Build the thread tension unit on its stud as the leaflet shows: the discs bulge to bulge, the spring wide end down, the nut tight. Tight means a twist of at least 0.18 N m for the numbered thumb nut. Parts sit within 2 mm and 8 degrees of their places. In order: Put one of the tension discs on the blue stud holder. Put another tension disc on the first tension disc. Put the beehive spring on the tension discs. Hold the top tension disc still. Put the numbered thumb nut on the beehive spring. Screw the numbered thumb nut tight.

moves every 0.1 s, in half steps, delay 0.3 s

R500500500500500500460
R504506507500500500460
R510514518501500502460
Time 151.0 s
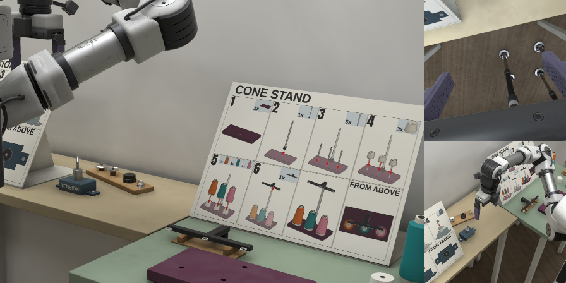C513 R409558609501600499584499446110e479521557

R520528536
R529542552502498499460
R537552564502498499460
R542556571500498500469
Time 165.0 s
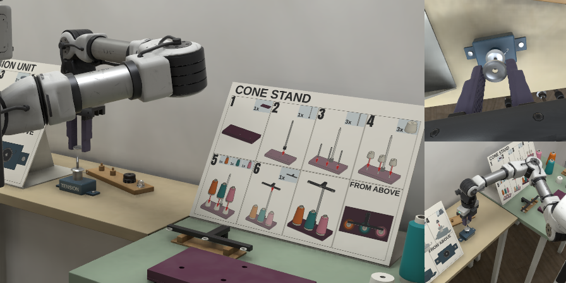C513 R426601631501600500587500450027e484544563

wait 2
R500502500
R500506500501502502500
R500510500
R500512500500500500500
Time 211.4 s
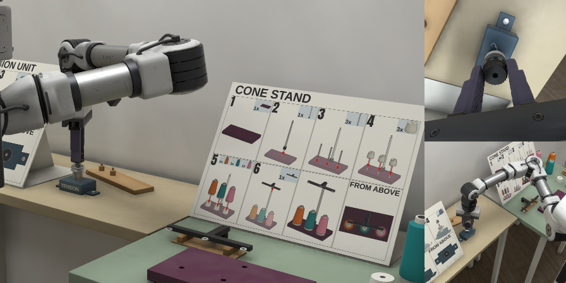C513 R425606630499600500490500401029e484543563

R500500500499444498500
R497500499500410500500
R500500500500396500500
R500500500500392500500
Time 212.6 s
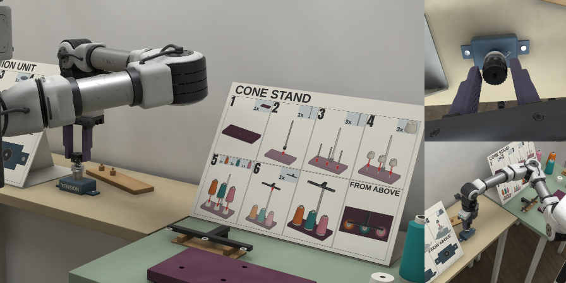C513 R425606631500600500595500468036e485548563

R500500500500450500500
R500500500500506500500
R500500500500556500500e500500500
R502500499500590500500
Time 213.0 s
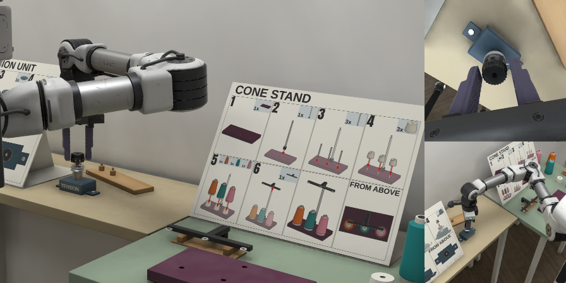C513 R425606631500600500592500538036e485551564

R502500499500604500500
R502500499500608500500
R502500499500608500500
R502500499500608500500
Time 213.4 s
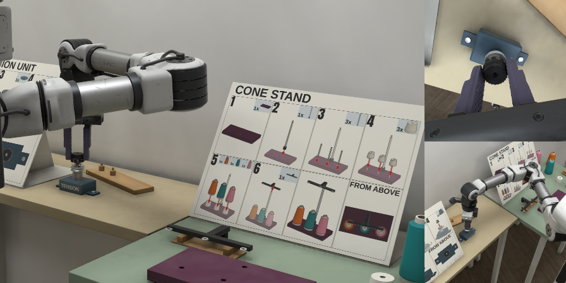C513 R425606630500600500600500493028e485551563

R503500501500608500500
R503500501501606502500
R503500501501606502500
R503500501500608500500
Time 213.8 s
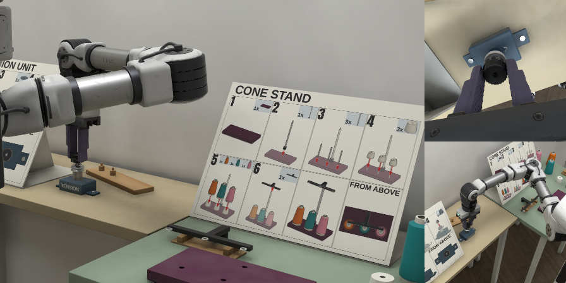C513 R425606630500600500564500423028e484547563

R503500501500608500500
R503500501500598500510
R503500501500552500507
R503500501500496500500
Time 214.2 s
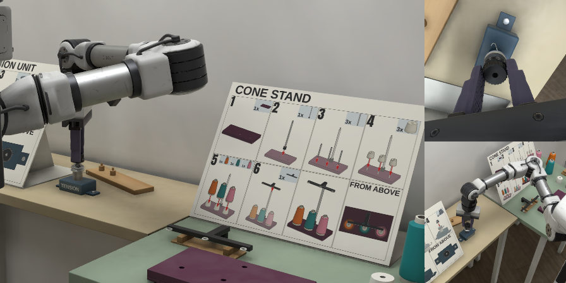C513 R425606630500600500491500400028e484543563

R502500499499444498500
R500500500499406498500
R498500501500390500500
R500500500500388500500
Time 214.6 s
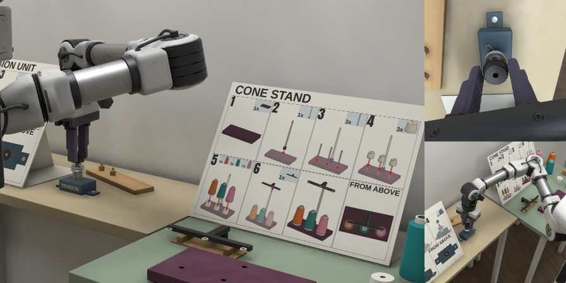C513 R426606630500600500468500405035e484541562

R500500500500388500500
R500500500500388500500
R500502500499388498500
R500502500501388497500
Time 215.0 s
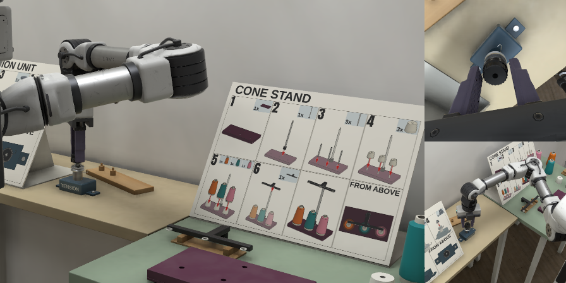C513 R425606630500600500547500412035e484545563

R500500500500388500500
R500500500500398500482
R500500500
R500500500500504500500
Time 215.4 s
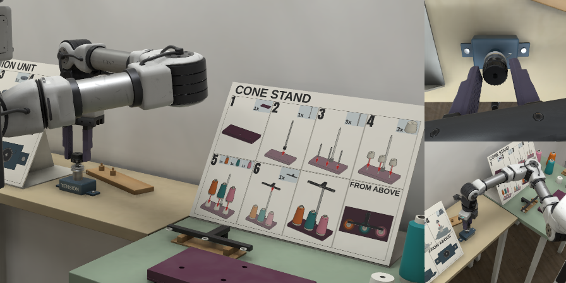C513 R425606630500600500597500476035e485548563

R502500499500558500500e500500500
R502500499500596500500
R502500499500610500500
R500500500500612500500
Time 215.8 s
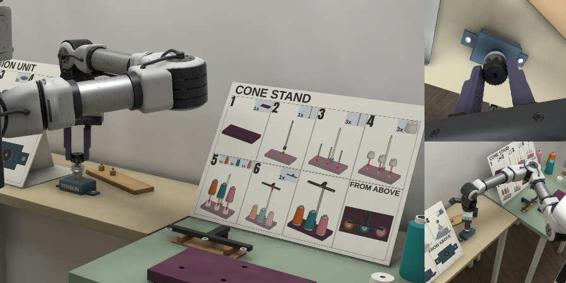C513 R425606631500600500600500500028e485550563

R500500500498614501500
R502500499501614502500
R502500499500612500500
R502498499500612500500
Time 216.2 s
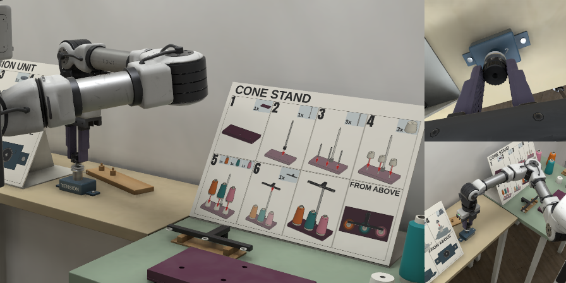C513 R425606630500600500569500427028e485548563

R500498500500612500500
R500498500500604500500
R500500500500500500500
hold
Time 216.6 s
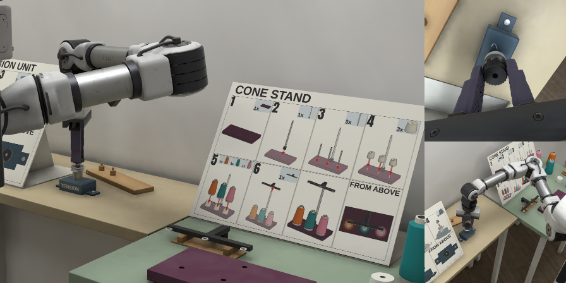C513 R425606630500600500492500400028e484544563

hold
hold
hold
R500500500500502500500
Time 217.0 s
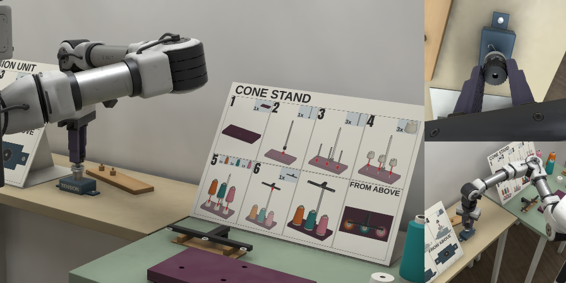C513 R425606630500600500481500402028e484542563

R500500500500518500500
R500500500500538500500
R500500500500548500500
R500500500500546500500
R500500500500528500500
hold
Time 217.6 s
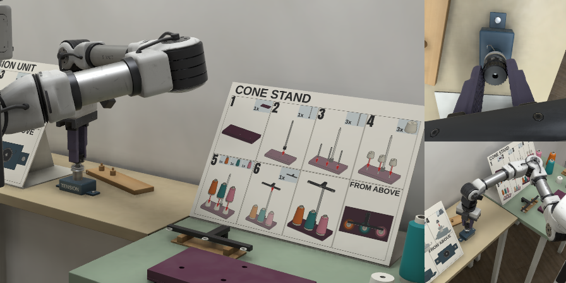C513 R425606630500600500469500405028e484542563

R500500500500504500500
hold
hold
R500500500500502500512
